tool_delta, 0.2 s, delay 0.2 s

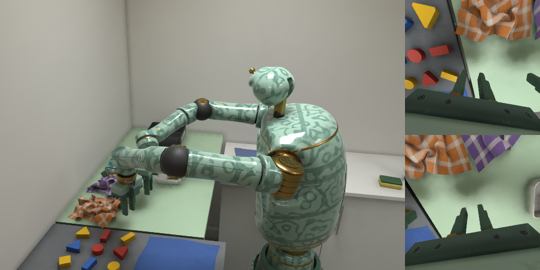R -190 783 1226, 0 100 0, 17 0 99, 25. L -242 780 1086, 0 100 0, 53 0 85, 26. Base. Camera 857, 1 40 91, 100 -3 0

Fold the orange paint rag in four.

R501495501500499498500 L502500502500500500500 B500500500
